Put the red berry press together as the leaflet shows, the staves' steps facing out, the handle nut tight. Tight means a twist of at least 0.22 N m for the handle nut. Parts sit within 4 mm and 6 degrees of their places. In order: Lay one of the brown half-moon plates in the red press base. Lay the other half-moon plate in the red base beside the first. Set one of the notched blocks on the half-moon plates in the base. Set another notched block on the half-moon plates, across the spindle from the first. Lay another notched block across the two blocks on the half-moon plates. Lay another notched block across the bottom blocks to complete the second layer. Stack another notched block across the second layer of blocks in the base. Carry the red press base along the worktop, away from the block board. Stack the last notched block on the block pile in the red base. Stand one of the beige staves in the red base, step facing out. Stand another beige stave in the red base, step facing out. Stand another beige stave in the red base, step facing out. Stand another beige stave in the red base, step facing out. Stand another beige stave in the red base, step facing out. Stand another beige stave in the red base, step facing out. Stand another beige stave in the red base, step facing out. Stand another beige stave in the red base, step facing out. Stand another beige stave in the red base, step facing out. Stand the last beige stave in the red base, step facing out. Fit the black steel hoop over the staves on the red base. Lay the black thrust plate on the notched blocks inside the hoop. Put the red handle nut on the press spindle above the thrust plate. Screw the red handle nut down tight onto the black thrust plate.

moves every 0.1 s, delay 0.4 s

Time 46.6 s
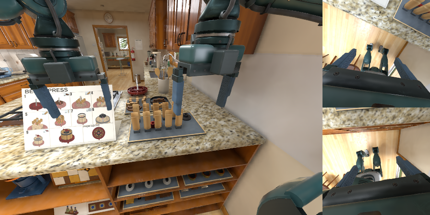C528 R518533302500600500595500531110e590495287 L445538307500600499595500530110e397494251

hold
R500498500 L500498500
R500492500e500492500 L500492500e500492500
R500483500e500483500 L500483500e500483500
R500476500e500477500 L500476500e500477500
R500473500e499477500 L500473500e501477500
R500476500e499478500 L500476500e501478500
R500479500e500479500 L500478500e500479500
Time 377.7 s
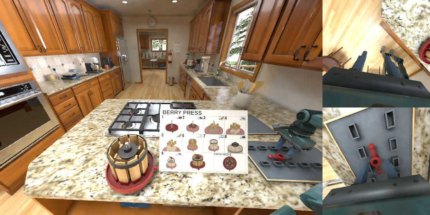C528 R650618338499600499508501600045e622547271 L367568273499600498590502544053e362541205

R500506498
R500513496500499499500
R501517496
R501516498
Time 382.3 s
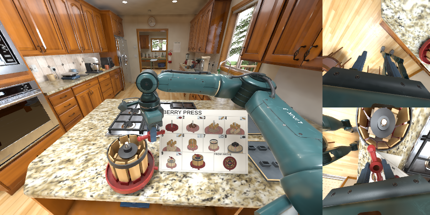C528 R482578325501600498461502592034e557528321 L367568273499600498590502544053e362541205

R493506502
R498502502
hold
hold
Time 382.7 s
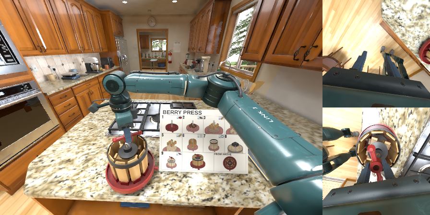C528 R461580324501600498459502591034e537528321 L367568273499600498590502544053e362541205

R501503501500500501500
R502507501501500501500
R502508501501500501500
R500506501
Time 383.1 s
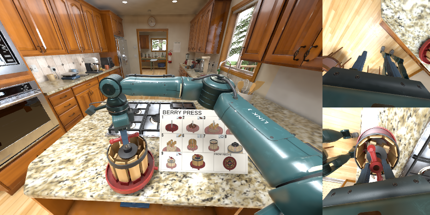C528 R459582325500600499460501591034e534529321 L367568273499600498590502544053e362541205

R499505500
R500505500500501500500
R500504500500510500500
R500504501500523500500
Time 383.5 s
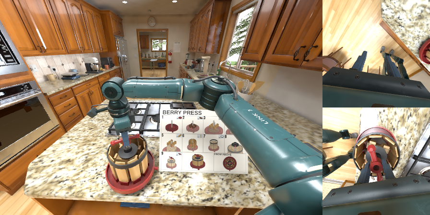C528 R460584325499600499460500591034e536530321 L367568273499600498590502544053e362541205

R500503501500537501500e501495499
R500503501500547501500
R500503501501553500500
R500503501501554500500
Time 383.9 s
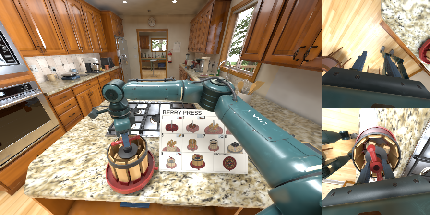C528 R459585325499600500465500594034e536531321 L367568273499600498590502544053e362541205

R500503501501554500500e500493498
R501503501501555500500
R501502501501555500500
R501502501501554500500e499493498
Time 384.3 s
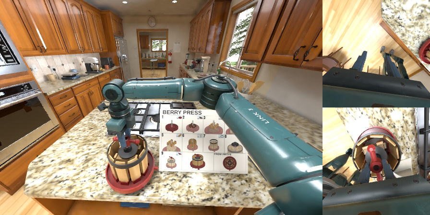C528 R459585325499600500526500596034e536529321 L367568273499600498590502544053e362541205

R501502501501555500500
R501502501501555500500
R501502501501555500500e498491497
R501501500501554500500
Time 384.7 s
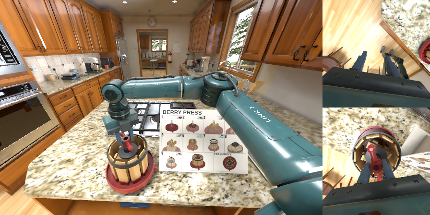C528 R460585325499600501587500550034e535526320 L367568273499600498590502544053e362541205

R501501500501554500500
R501501500501552500500e498492497
R500501500501542500500
R500501501501530501500
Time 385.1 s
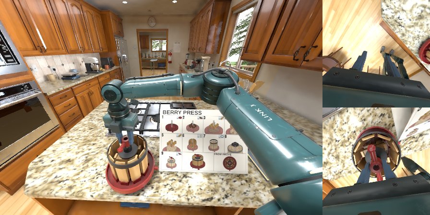C528 R460586325501600501596500472034e535523319 L367568273499600498590502544053e362541205

R500500501501516501500
hold
hold
R500501501501500500510
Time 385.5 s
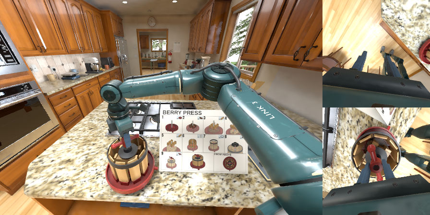C528 R460586325502600500553499415034e534520318 L367568273499600498590502544053e362541205

R500501501501500500508
hold
hold
R500498500
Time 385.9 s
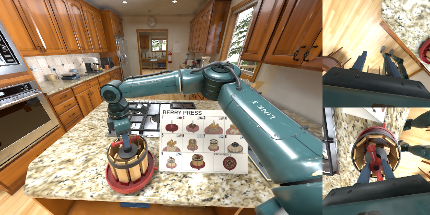C528 R460586325502600500541499409034e534520318 L367568273499600498590502544053e362541205

R500491499
R500484499
R501481498
R501483495
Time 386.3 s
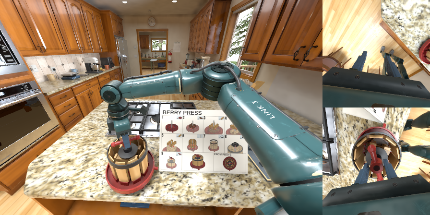C528 R460586325502600501541500409042e534520318 L367568273499600498590502544053e362541205

R502490486e503490496
R503496479499500500460e504490496
R504502477e504494498
R503503481500500500500e502497499
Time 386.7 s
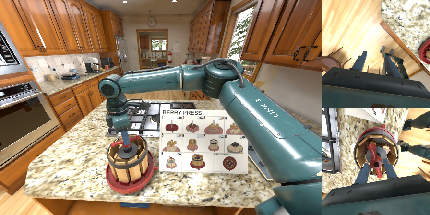C528 R460580325502600501541500409042e534517317 L367568273499600498590502544053e362541205

R502503489
R500503496
R500509499
R500516500
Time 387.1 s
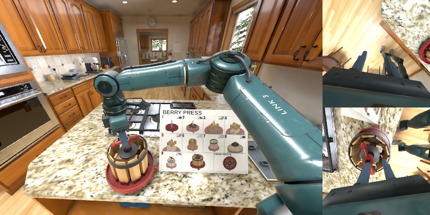C528 R461578318501600500541500409030e536514316 L367568273499600498590502544053e362541205

R498517499
R495513499
R491507500500498500500
R488502501500495500500
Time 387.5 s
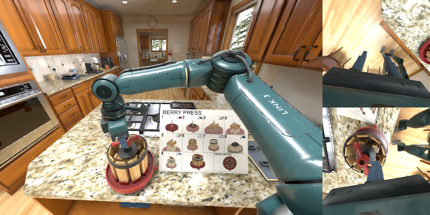C528 R461580315501600501541500409000e536514316 L367568273499600498590502544053e362541205

R483500505500492500500
R479500511500489500500
R479500520500486500500
R483500528500484500500
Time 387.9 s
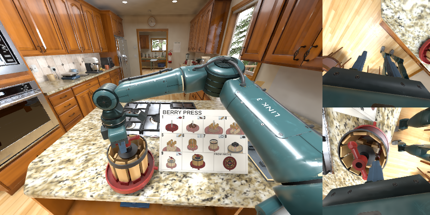C528 R459585314501600500543500410000e532517317 L367568273499600498590502544053e362541205

R492499534500483500500
R504500535501483500500e502507503
R516500531501483501500e515501505
R527501524500483500500
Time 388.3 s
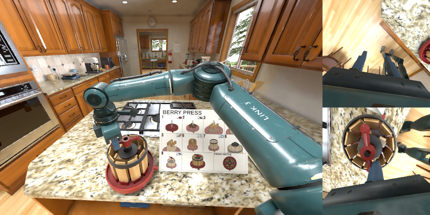C528 R452586319502600500555499417000e526520316 L367568273499600498590502544053e362541205

R533500512500483500500
R535501499500482500500
R532501487500483500500
R526501476500483499500
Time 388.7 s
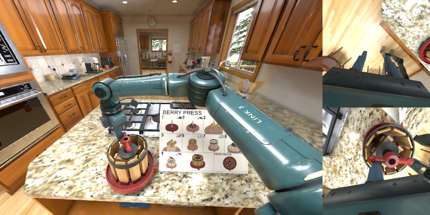C528 R454586334501600501576500435000e529524318 L367568273499600498590502544053e362541205

R515501469500483499500e517495500
R504501465500483499500e505495499
R491501466499483499500e491496498
R479501471499483499500e479499498
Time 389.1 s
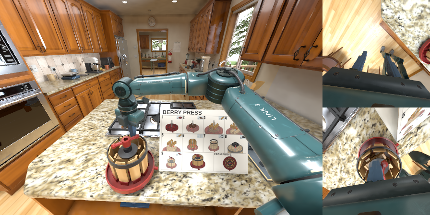C528 R466586333500600501589500454000e540523320 L367568273499600498590502544053e362541205

R470500482499483500500e470502497
R465500492499483500500e467504496
R466500506500483500500
R469500517500482500500
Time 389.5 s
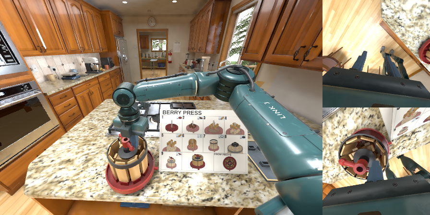C528 R467586318501600502598500481000e540522319 L367568273499600498590502544053e362541205

R478501528500482500500
R488500532500483501500
R503500535501483501500
R514500533501483501500
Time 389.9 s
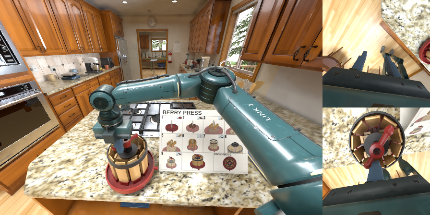C528 R455587316500600501600499503000e530523318 L367568273499600498590502544053e362541205

R525501525500483500500e522500506
R532501515500483500500
R535501501500483500500
R534500489500483500500
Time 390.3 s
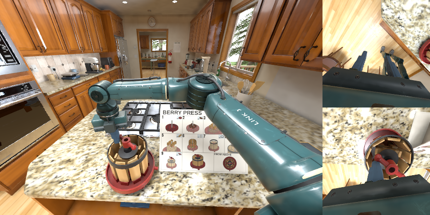C528 R450587329500600501596500529000e525528318 L367568273499600498590502544053e362541205

R528501479500483499500
R518501470500483499500
R505501465500483499500
R493501465500483499500e494497499
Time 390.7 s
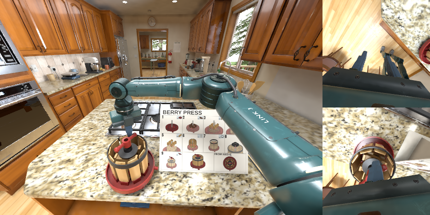C528 R462587335499600501586501552000e537528321 L367568273499600498590502544053e362541205

R482501471499483499500e480497498
R472501478499482499500e471499497
R466501490500482500500e466502496
R464500503500483500500
